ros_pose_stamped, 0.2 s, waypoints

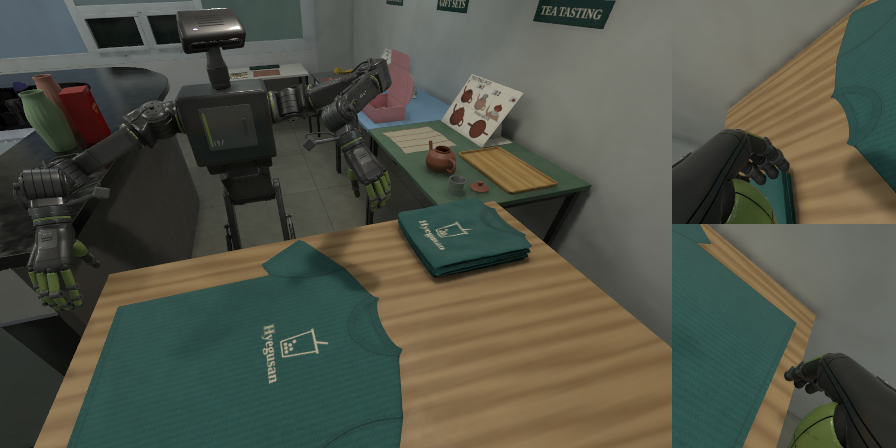R 578 -339 981, 0 0 -100, 100 -1 0, 96, tips 15 -12 123, 21 106 124, 4 106 125, -13 107 122, -28 104 102. L 530 335 1038, -6 14 -99, -95 -31 1, 60, tips 15 -9 125, 21 -84 126, 4 -84 125, -12 -85 122, -27 -86 109. Base. Camera 1151 101 1488, -76 18 -63, 26 97 -3
right_pose: {position: {x: 0.5780, y: -0.3390, z: 0.9815}, orientation: {x: -0.710, y: -0.704, z: -0.001, w: 0.002}}
right_gripper: {position: 0.0960}
right_thumb: {thumb_x: 0.0150, thumb_y: -0.0121, thumb_z: 0.1231}
right_index: {index_x: 0.0211, index_y: 0.1057, index_z: 0.1242}
right_middle: {middle_x: 0.0040, middle_y: 0.1063, middle_z: 0.1253}
right_ring: {ring_x: -0.0125, ring_y: 0.1067, ring_z: 0.1216}
right_little: {little_x: -0.0282, little_y: 0.1044, little_z: 0.1022}
left_pose: {position: {x: 0.5295, y: 0.3353, z: 1.0384}, orientation: {x: -0.808, y: 0.585, z: 0.064, w: 0.040}}
left_gripper: {position: 0.0601}
left_thumb: {thumb_x: 0.0150, thumb_y: -0.0093, thumb_z: 0.1248}
left_index: {index_x: 0.0209, index_y: -0.0845, index_z: 0.1255}
left_middle: {middle_x: 0.0041, middle_y: -0.0844, middle_z: 0.1252}
left_ring: {ring_x: -0.0124, ring_y: -0.0849, ring_z: 0.1217}
left_little: {little_x: -0.0273, little_y: -0.0864, little_z: 0.1088}
base: {forward: 0.0000, left: 0.0000, turn_left: 0.000}

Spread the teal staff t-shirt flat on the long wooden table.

right_pose: {position: {x: 0.5780, y: -0.3389, z: 0.9818}, orientation: {x: -0.710, y: -0.704, z: -0.001, w: 0.002}}
right_thumb: {thumb_x: 0.0149, thumb_y: -0.0120, thumb_z: 0.1231}
right_ring: {ring_x: -0.0126, ring_y: 0.1067, ring_z: 0.1216}
left_pose: {position: {x: 0.5466, y: 0.3112, z: 1.0193}, orientation: {x: -0.773, y: 0.633, z: 0.040, w: 0.025}}
left_gripper: {position: 0.0605}
left_thumb: {thumb_x: 0.0152, thumb_y: -0.0089, thumb_z: 0.1248}
left_index: {index_x: 0.0209, index_y: -0.0843, index_z: 0.1257}
left_middle: {middle_x: 0.0041, middle_y: -0.0837, middle_z: 0.1249}
left_ring: {ring_x: -0.0124, ring_y: -0.0846, ring_z: 0.1217}
